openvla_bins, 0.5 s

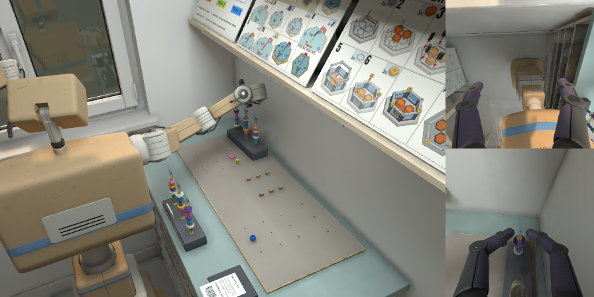R 65 -212 1742, -35 7 93, 88 -31 35, 20, tips 0 -18 146, 0 18 146. L -724 -73 1397, 5 83 55, 91 -27 33, 126, tips 0 75 146, 0 -74 147. Base. Camera 1001, -5 -83 -56

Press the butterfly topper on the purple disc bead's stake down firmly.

128 129 129 128 128 128 13 128 133 128 128 124 128 128 128 128 128 128 128 255 128 128 128 128 128 128 128 128 128
